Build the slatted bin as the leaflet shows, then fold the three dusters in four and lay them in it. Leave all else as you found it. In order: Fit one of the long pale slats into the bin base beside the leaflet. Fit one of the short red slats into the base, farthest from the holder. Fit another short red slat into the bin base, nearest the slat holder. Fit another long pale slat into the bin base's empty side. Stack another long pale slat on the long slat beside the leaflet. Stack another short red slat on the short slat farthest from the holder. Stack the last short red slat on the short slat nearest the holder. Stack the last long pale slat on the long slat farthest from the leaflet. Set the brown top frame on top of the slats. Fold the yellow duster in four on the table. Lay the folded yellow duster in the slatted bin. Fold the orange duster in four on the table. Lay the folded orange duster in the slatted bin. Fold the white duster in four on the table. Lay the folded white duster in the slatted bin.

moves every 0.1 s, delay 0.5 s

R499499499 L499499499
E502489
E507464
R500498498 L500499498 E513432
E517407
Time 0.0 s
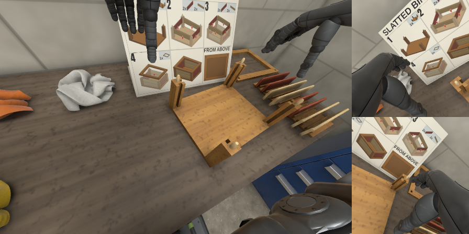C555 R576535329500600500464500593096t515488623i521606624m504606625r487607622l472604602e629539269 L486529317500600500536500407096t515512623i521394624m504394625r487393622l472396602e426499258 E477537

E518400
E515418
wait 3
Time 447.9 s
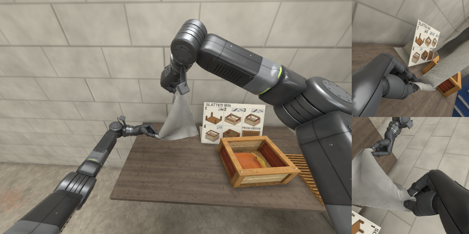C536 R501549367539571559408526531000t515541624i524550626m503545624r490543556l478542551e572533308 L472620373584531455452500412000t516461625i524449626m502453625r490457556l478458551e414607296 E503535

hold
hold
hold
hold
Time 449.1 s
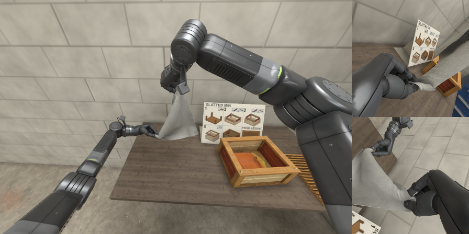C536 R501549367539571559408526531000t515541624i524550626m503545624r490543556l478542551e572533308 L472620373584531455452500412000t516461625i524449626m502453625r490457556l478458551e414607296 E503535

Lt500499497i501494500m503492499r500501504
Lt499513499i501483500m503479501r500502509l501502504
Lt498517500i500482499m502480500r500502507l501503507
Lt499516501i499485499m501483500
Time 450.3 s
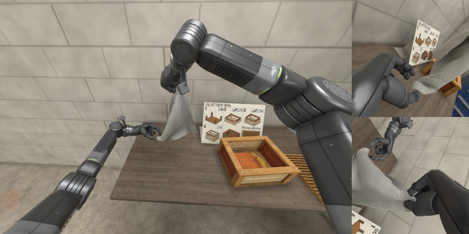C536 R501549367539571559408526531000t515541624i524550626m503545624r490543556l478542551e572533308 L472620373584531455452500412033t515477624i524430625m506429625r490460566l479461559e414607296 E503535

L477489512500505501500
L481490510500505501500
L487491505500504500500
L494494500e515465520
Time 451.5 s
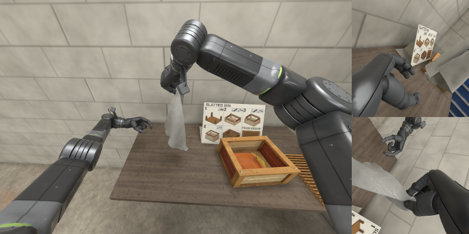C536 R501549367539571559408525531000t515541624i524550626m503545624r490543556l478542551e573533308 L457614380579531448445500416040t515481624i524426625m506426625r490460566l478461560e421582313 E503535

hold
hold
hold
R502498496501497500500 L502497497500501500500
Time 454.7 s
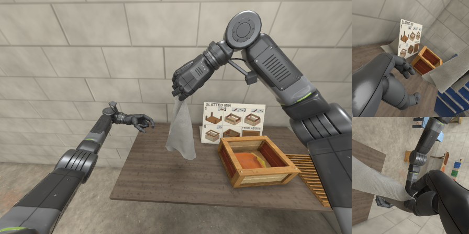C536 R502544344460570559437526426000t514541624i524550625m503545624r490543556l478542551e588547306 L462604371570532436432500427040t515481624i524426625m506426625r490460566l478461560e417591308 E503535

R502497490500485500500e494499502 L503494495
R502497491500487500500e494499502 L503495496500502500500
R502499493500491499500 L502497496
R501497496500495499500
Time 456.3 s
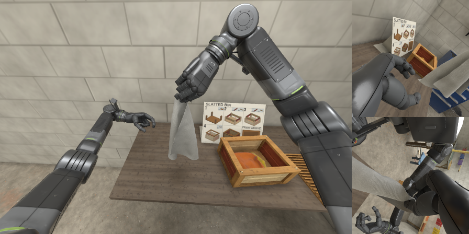C536 R503542337440571538472526408000t514542624i524550625m503545624r490543556l478542551e583547307 L464600368566532432428500431040t515481624i524426625m506426625r490460566l478461560e416591307 E503535

hold
R501500500500503500500 L502498498501499500500t500498500i500502500m500501500
R502500502500506500500 L504497497501498500500t500495500i500505500m500504500
R502500503500510500500 L505497496500496500500m500504500
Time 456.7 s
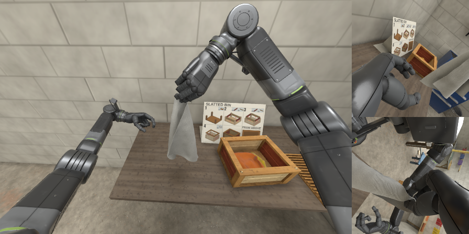C536 R503542337440571538472526408000t514542624i524550625m503545624r490543556l478542551e583547307 L464600368566532432428500431040t515481624i524426625m506426625r490460566l478461560e416591307 E503535

R503499504500513500500 L507496496500495500500t500498500i500501500m500501500
R503500505500514500500 L507496496500494500500t500492499i499504499m500503499r500500498l500500498
R503500505500514500500 L508495496500494500500t500501500i500501500m500500501r500500499l501500500e493509489
R503500506500515500500 L507496496500494500500t500494499i499504499m500504499r500500499l501500499
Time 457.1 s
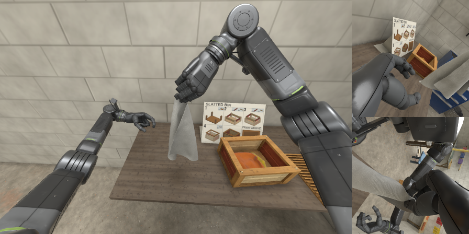C536 R503542337442571540469526409000t514542624i524550625m503545624r490543556l478542551e583547307 L464599367566532433429500430037t515479624i524428625m506427625r490460566l478461560e416592307 E503535

R502500506500515500500 L508495496500494500500t500503501i500499501m500500501r500500501l500500501
R502501506500515500500 L508497495500494500500
R503500505500514500500 L508496495500494500500
R503499505500514500500 L507496496500494500500t500501500i500499500
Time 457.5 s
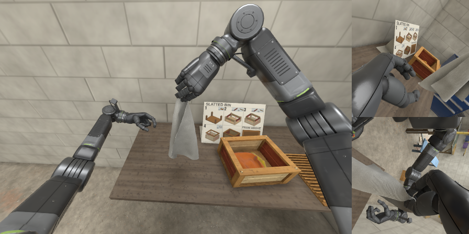C536 R504543340450571550453526416000t514542624i524550625m503545624r490543556l478542551e587547306 L467599367571532438434500425027t515473624i524432625m506430625r490460565l479461559e413597303 E503535

R502500505499514500500 L507495496500494500500
R502500506499515500500 L508496496500494500500
R502500506500515500500 L508495496500494499500
R502499506500515500500 L507496496500494500500
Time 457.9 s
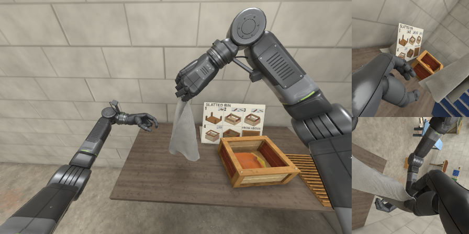C536 R505544344461571559437526427000t515542624i524550625m503545625r490543556l478542551e589547305 L470598366576532444441500420030t515475624i523431626m506430626r490460566l478461560e410602298 E503535

R502500505500515500500e503491497 L507496495500494500500
R502500505500514500500 L507496495500494500500
R502500506500514500500 L508496495500494500500
R502500506500514500500 L508496496500495500500
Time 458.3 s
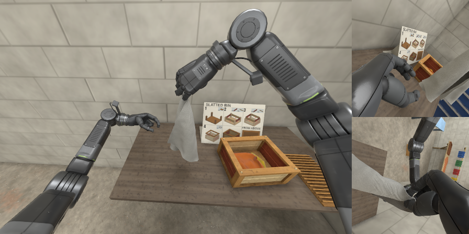C536 R506544347474572564423525441000t515542624i524550625m503545625r490543556l478542551e591545304 L473597365581532450447500415030t515476624i523431626m506430626r490460566l478461560e409605295 E503535

R502500507500515500500 L508495496500495500500
R502500506500515500500 L508496496500494500500
R502500506500514500500 L507495496501494500500
R502499504500512500500 L506497496501495500500
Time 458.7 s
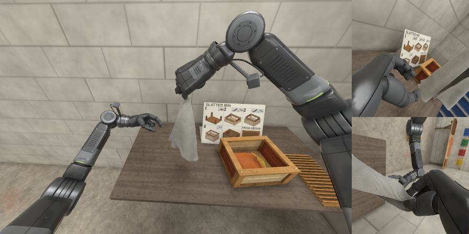C536 R507545350487572568413525457000t515542624i524550626m503545625r490543556l478542551e592543303 L476596364584532457455500411030t515476624i523431626m506430626r490460566l478461560e407608291 E503535

R501499503500509500500 L504496497500497499500
R501499501 L503498498
L502498498500499500500
hold
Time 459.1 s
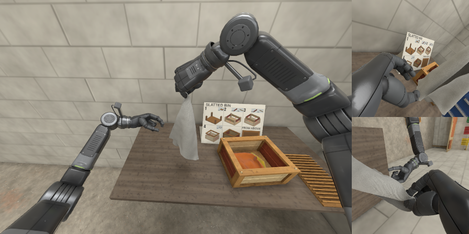C536 R508545353501573569406525475000t515542624i524551626m503545625r490543556l478542551e591540303 L479594363587532464462500408030t515476624i523431626m506430626r490460566l478461560e406610289 E503535

hold
hold
hold
hold
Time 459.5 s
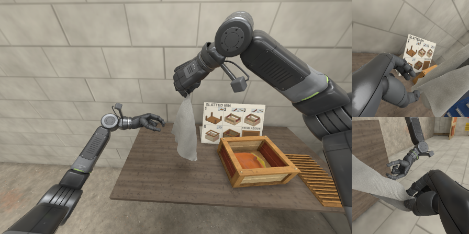C536 R509545354507573568405525483000t515542624i524551626m503545625r490543556l478542551e590539303 L480594363589532466464500407030t515476624i523431626m506430626r490460566l478461560e406611288 E503535

hold
L503500500500503500500t500499500i500501500m500501500
R501499499 L506500502499505500500
L511500504499508500500
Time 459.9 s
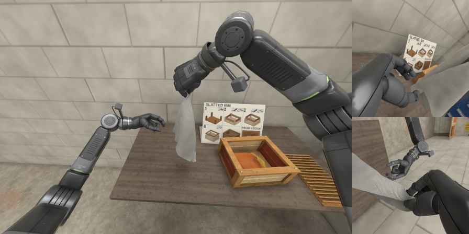C536 R509545354507573568405525483000t515542624i524551626m503545625r490543556l478542551e590539303 L480594362589532467465500406030t515476624i523431626m506430626r490460566l478461560e405611287 E503535

L514500505499510500500
L515501504498512500500
L515501505498512500500
L515501505498512500500
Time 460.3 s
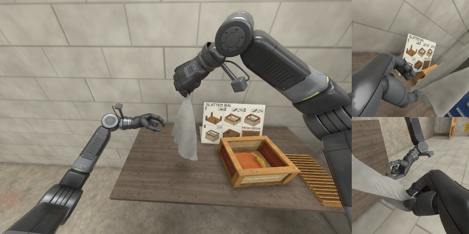C536 R509545354507573568405525483000t515542624i524551626m503545625r490543556l478542551e590539303 L481594363588532464462500408029t515475624i523431626m506431626r490460566l478461560e407610289 E503535

L515501504499511500500
L514501500499509500500
L514502496499506500500
L512503493
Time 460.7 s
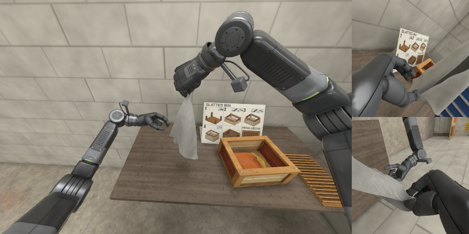C536 R509545354507573568405525483000t515542624i524551626m503545625r490543556l478542551e590539303 L486595365581530450448498415028t515475624i523432626m506431626r490460566l478461560e414606297 E503535

L511503491
L509503491
L509503490
L508502491
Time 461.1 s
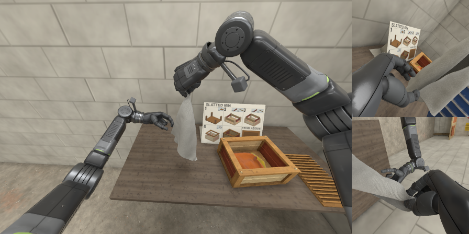C536 R509545354507573568405525483000t515542624i524551626m503545625r490543556l478542551e590539303 L491596365574529439438497422028t515475624i523432626m506431626r490460566l478461560e421602302 E503535

L507502491
L505501492
L504501494
hold
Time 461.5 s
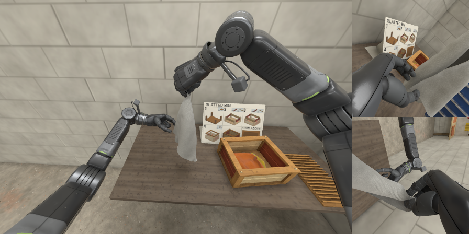C536 R509545354507573568405525483000t515542624i524551626m503545625r490543556l478542551e590539303 L495597362574529439437496422028t515475624i523432626m506431626r490460566l478461560e421605301 E503535

hold
hold
hold
hold
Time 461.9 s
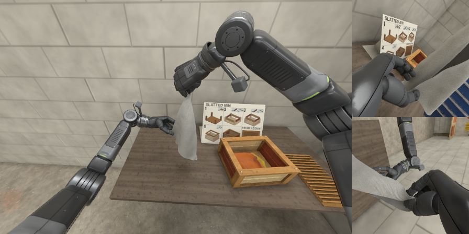C536 R509545354507573568405525483000t515542624i524551626m503545625r490543556l478542551e590539303 L497598359574529439437496422028t515475624i523432626m506431626r490460566l478461560e421607299 E503535

hold
hold
L499499499
hold
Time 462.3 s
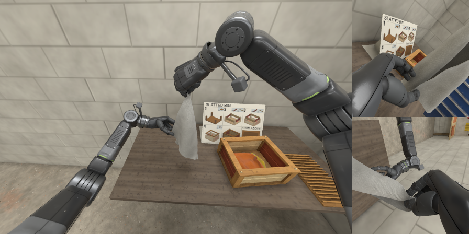C536 R509545354507573568405525483000t515542624i524551626m503545625r490543556l478542551e590539303 L497598359574529439437496422028t515475624i523432626m506431626r490460566l478461560e421607299 E503535

hold
hold
hold
hold
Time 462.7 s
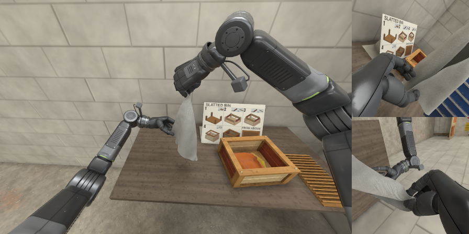C536 R509545354507573568405525483000t515542624i524551626m503545625r490543556l478542551e590539303 L497598359574529439437496422028t515475624i523432626m506431626r490460566l478461560e421607299 E503535

hold
hold
hold
L501499497t500499500i500502500m500502500
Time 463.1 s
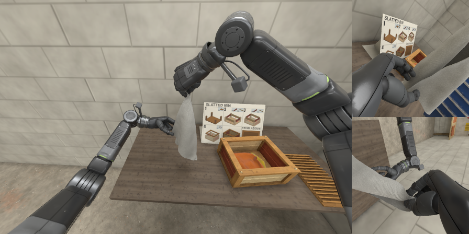C536 R509545354507573568405525483000t515542624i524551626m503545625r490543556l478542551e590539303 L497598359574529439437496422028t515475624i523432626m506431626r490460566l478461560e421607299 E503535

L502500495t500495500i500506500m500506500
L501500495
L500499496t500496500i500506500m500506500
Lt500496500i500506500m500506500
Lt499496500i500506500m500506500
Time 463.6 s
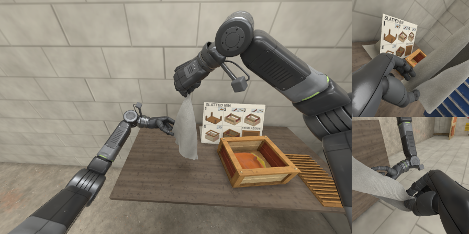C536 R509545354507573568405525483000t515542624i524551626m503545625r490543556l478542551e590539303 L497598359574529439437496422028t515475624i523432626m506431626r490460566l478461560e421607299 E503535

Lt499496500i500506499m500506499
Lt500496500i500506499m500506499
Lt500496500i500506500m500506500
Lt500495500
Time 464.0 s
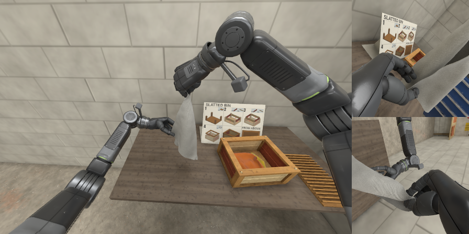C536 R509545354507573568405525483000t515542624i524551626m503545625r490543556l478542551e590539303 L497599358574529439437496422015t516469624i524439626m506439626r490460566l478461560e421608298 E503535

Lt500495500i500505500m500505500
Lt500495500i500506499m500505500
Lt500493499
Lt500492498i499504499m499504498
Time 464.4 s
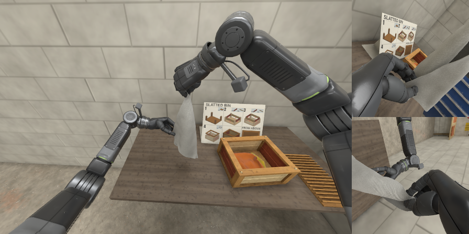C536 R509545354507573568405525483000t515542624i524551626m503545625r490543556l478542551e590539303 L497599358574529439437496422002t515464624i524447625m506447625r490460566l478461560e421608298 E503535

Lt501482494i497507497m499509495r500500498l501499498
Lt502475491i496510496m498512493r500500497
Lt503474490i496512495m498513493l501499497
Lr500500497
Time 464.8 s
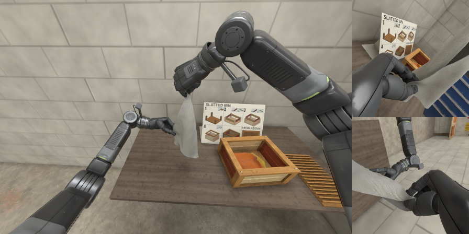C536 R509545354507573568405525483000t515542624i524551626m503545625r490543556l478542551e590539303 L497599358574529439437496422000t515464626i525450626m507449627r490460566l478461560e421608298 E503535

Lr500500497l500500498
Lr500500497l500500498
Lr500500497l500500498
R501498498500502501500 L498498498501500501500l500499498
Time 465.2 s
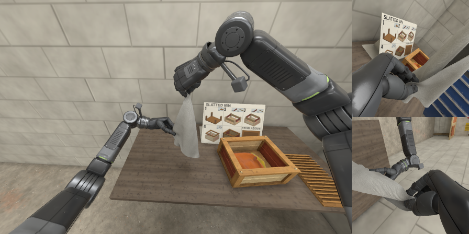C536 R509545354507573568405525483000t515542624i524551626m503545625r490543556l478542551e590539303 L497599358574529439437496422000t515461625i525450626m504451626r490460564l479460557e421608298 E503535

R502497498499503502500 L496496498503499502500r500499497l500499498
R503496497499505504500 L493493497505498503500l500499498
R504495496499507506500 L490491497506497504500l500499498
R505494496499510508500 L487489497507496506500r500499498
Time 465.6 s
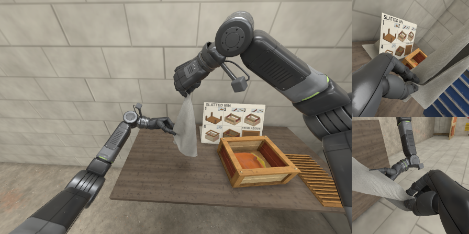C536 R509545354507573568405525483000t515542624i524551626m503545625r490543556l478542551e590539303 L497599358574529439437496422000t517462625i526450626m508451626r490460560l479460555e421608298 E503535

R506494496498511509500 L486487497508496507500
R506494496498511510500 L485485496509496507500r499499499
R506494496498511510500 L485485496510496508500r499498499
R506494495498512510500 L485485496510495508500e479489497
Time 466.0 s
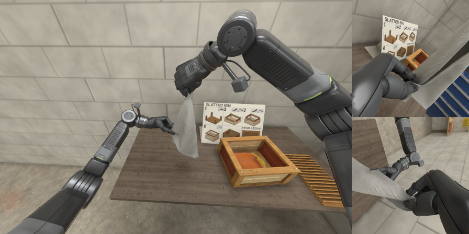C536 R510544353507574567403520489000t515542624i524551626m503545625r490543556l478542551e592539302 L495597357574535443439498421000t516462625i526450626m508451626r490459557l478459552e417608297 E503535

R506495495498512509500 L485484496509495508500r500499500
R506495495498512509500 L485484496509495507500
R506496496499512509500e510501494 L486484495509496507500
R506496496499511510500e508499494 L487484495509496507500
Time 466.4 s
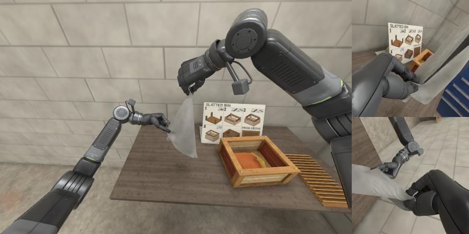C536 R512543352507577564400507503000t515542624i524551626m503545625r490543556l478542551e595540300 L489592357573549452444502417000t516462625i526450626m508451626r490458556l478458551e410605296 E503535

R506497496498511510500 L487483496510495508500
R506497496498512510500 L487482496510495508500
R505497496498512509500 L487482495509496508500
R505497496498512509500i496487495 L487482495509496507500
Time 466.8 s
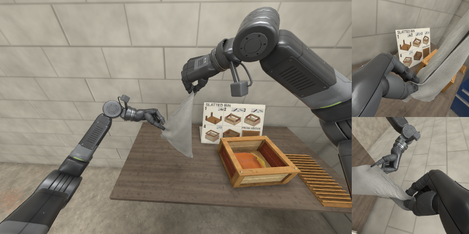C536 R514541351508579561402494520000t516542624i524551626m503545624r490543556l478542551e599541298 L483587356570561464449508414000t516462625i526450626m508451626r490457556l478458551e403601295 E503535

R504498496498511510500 L487482496509495507500
R504499496498511510500 L488482495509495507500
R504500496498512509500 L489481495509496508500
R505500496498512509500 L489480495510496508500
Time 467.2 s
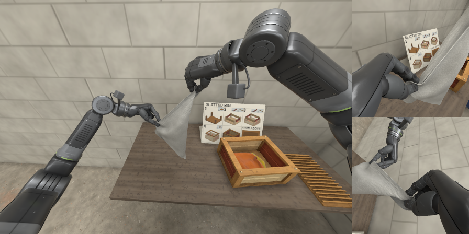C536 R516541350506581558408482535000t516542624i524551626m503545624r490543556l478542551e602541296 L477581355565572477454514412000t516462625i526450626m508451626r490457556l478458551e397596294 E503535

R504500496499512509500 L490481495510495508500
R503500496499512510500 L490480495510495507500
R502500496498511510500 L490480495509496507500
R502500496498511510500 L490480495509496508500
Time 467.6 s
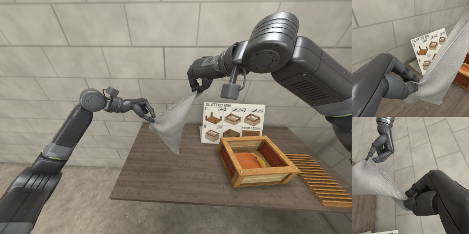C536 R517541348504584554418472550000t516542624i524551626m503545624r490543556l478542551e603542295 L472574354559581491458521412000t516462625i526450626m508451626r490457556l478458551e393591293 E503535

R502501496498512509500 L491480495509495508500
R502501496498512509500 L492480494509495508500
R501501496498512509500 L492479495509495507500
R501501497498512510500 L492479495509496508500
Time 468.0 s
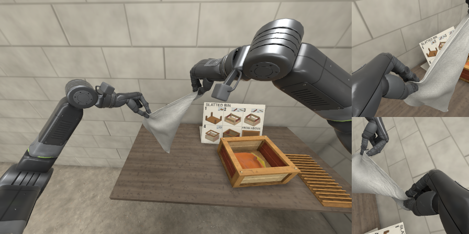C536 R518541347501585552431463563000t516542624i524551626m503545624r490543556l478542551e604543295 L468567354550586505461528412000t516462625i526450626m508451626r490457556l478458551e389586293 E503535

R501502497498512509500 L493479495510496508500
R501503497498512509500 L494479494510496508500
R500503496498511509500 L494479494509495507500
R499503496498511509500e496498503 L494480495509495507500
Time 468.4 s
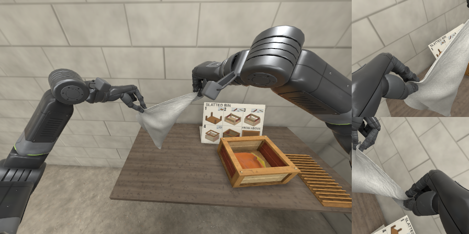C536 R518542346498587550448457573000t516542624i524551626m503545624r490543556l478542551e604544296 L464560353540589519464535414000t516462625i526450626m508451626r490457556l478458551e387581294 E503535

R499502497499510508500 L495481495508496507500
R499501497499509507500 L497484496507497506500
R500501497499507505500 L498488496505498505500
R501501498499504503500 L499492497503498503500
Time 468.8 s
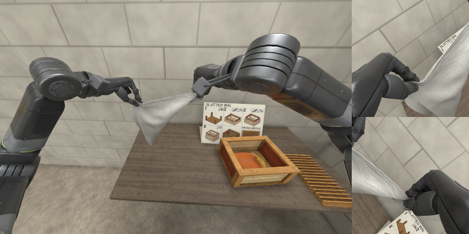C536 R518543345494588548466453582000t516542624i524551626m503545624r490543556l478542551e602545297 L461552351529590533465542416000t516462625i526450626m508451626r490457556l478458551e387575295 E503535

R501500499 L499495498
hold
hold
hold
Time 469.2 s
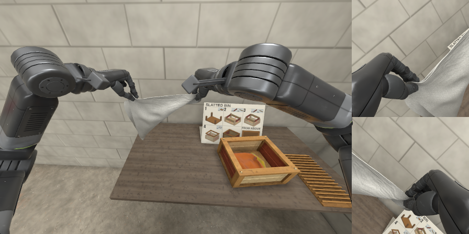C536 R517545345491588547481452586000t516542624i524551626m503545624r490543556l478542551e600544299 L459546351521588543465548419000t516462625i526450626m508451626r490457556l478458551e387571296 E503535

hold
R502499498
hold
L500499499500501499500t500479493i495511496m497509495
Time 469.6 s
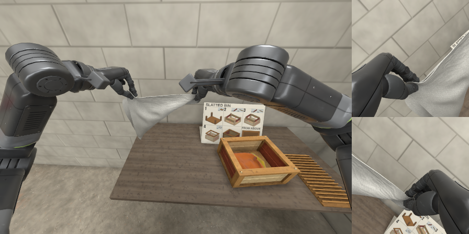C536 R517545345490588547483452586000t516542624i524551626m503545624r490543556l478542551e599545299 L459545351519588544466548419000t516462625i526450626m508451626r490457556l478458551e387570297 E503535

L499499499499503497500t500483494i495509496m497508496
L498499500497504493500t500485495i496508497m498507497
L497499500496506490500t500486496m500506497
L497500500495508487500t501487496i498506498
L497500500494509487500t500488496i498505498m500505497r500500501
L497500500494508487500t500489496r500501501l501501501
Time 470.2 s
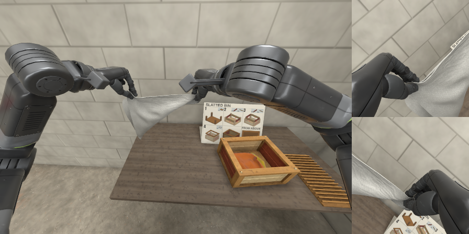C536 R517545345490588547483452586000t516542624i524551626m503545624r490543556l478542551e599545299 L459545351521587544465548420000t516462626i525450626m506451626r490457556l478458551e386571296 E503535

L498499500494508487500t500490497i498505498m500505498r500501502
L498500500495508486500m500504498l501501502
L498500500495508486500r500500502
L497500500494508487500
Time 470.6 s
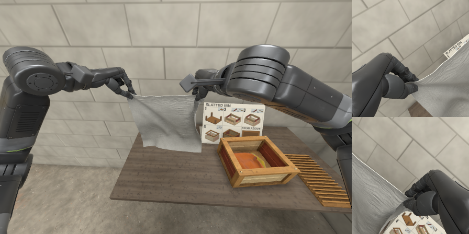C536 R517545345491588547483452586000t516542624i524551626m503545624r490543556l478542551e600545299 L458545351538586535465548420000t516462626i525451625m506451626r490457556l478458551e384575293 E503535

L498499500494508487500l500500501
L498500501495508487500t500490497i499504499r500501501
L499501501495508487500
L498500500495507488500
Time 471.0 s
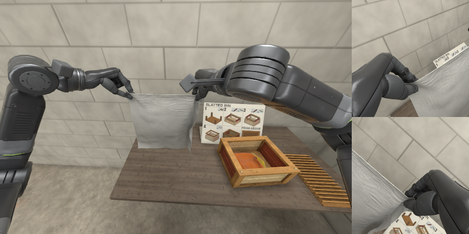C536 R517545345491588547482452586000t516542624i524551626m503545624r490543556l478542551e600545299 L457545351557579523465549420000t516463626i524452625m507452626r490458558l479459553e384581290 E503535

L499499499496506490500
L499499499497504493500
L500499499
hold
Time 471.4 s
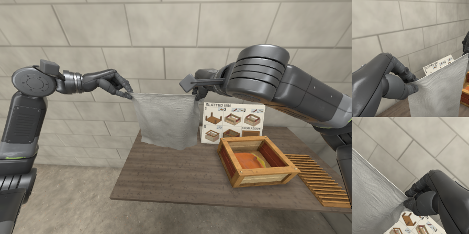C536 R517545345491588547482452586000t516542624i524551626m503545624r490543556l478542551e600545299 L457545351572569510465548420000t516463626i525451625m507451626r490459560l478459554e386587289 E503535

hold
hold
hold
Ll501500501
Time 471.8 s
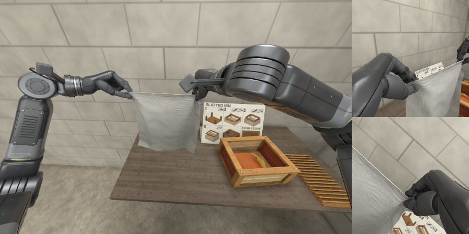C536 R517545345491588547482452586000t516542624i524551626m503545624r490543556l478542551e600544299 L457545351579561503466548420000t516463626i525450626m507451626r490459560l478459554e387590289 E503535

hold
hold
L501498498501499503500t499489497
L502498498502497506500l500500499
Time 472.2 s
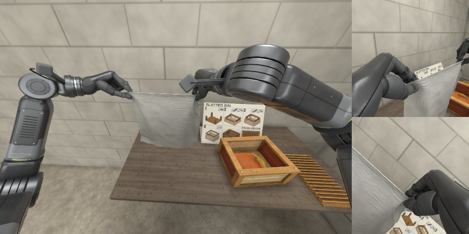C536 R517545345491588547482452586000t516542624i524551626m503545624r490543556l478542551e600544299 L457545351579561503466548420000t516463626i525451626m507451626r490459560l478459554e387590289 E503535

L503497497504495510500
L503497497506493512500r500499499
L503497497506492513500
L503497497506491514500
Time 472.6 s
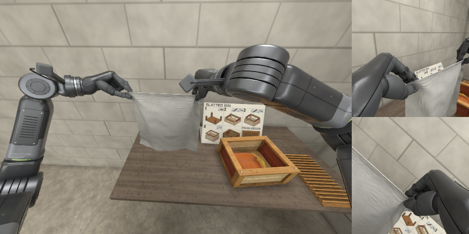C536 R517545345491588547482452586000t516542624i524551626m503545624r490543556l478542551e600544299 L457545351579562503465548419000t516463626i525450626m507451626r490459560l479460555e387590289 E503535

L504497497506492514500
L504497497506492514500
L504498497506492514500
L504498497506492514500t500489497
